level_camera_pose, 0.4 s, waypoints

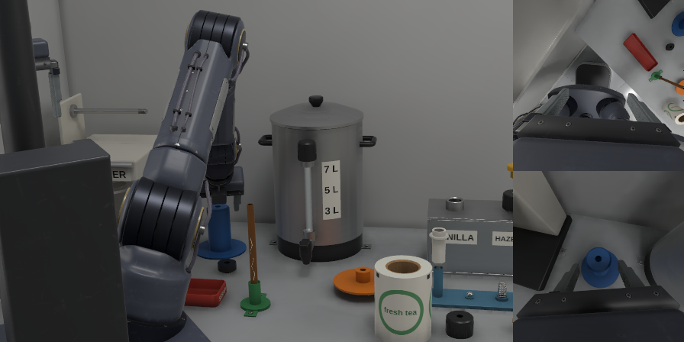R -116 617 1751, -7 78 62, 99 0 10, 72. L -409 297 1348, 0 100 0, 90 0 43, 110. Base. Camera 732, -1 29 96, 100 5 0
R471654688493578562599500510072 L398574587500600500590500543110 B500500500

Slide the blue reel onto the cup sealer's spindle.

R470661693493578562599501510072
